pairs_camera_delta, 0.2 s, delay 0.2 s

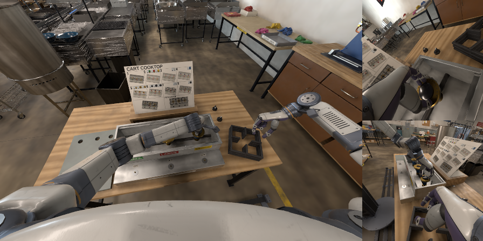R 389 66 599, -23 88 41, -89 -36 28, 17, tips 15 24 124, 15 70 125, 6 43 74, -10 40 66, -21 39 59. L 104 54 725, 2 61 79, -35 75 -56, 46, tips 15 -14 125, 24 -75 126, 6 -75 126, -10 -43 56, -22 -42 51. Base. Head 0 52. Camera 1525, 0 -62 -79

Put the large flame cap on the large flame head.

R: position x=+0 y=+0 z=+0 grip=-1 thumb thumb_x=+0 thumb_y=+0 thumb_z=+0 index index_x=+0 index_y=-1 index_z=+0 middle middle_x=+0 middle_y=+0 middle_z=+0 ring ring_x=+0 ring_y=+0 ring_z=+0 little little_x=+0 little_y=+0 little_z=+0 | L: position x=+0 y=+0 z=+0 grip=+17 thumb thumb_x=+0 thumb_y=+7 thumb_z=+0 index index_x=+0 index_y=-10 index_z=+0 middle middle_x=+0 middle_y=-11 middle_z=+0 ring ring_x=+0 ring_y=+2 ring_z=+8 little little_x=+1 little_y=+2 little_z=+6
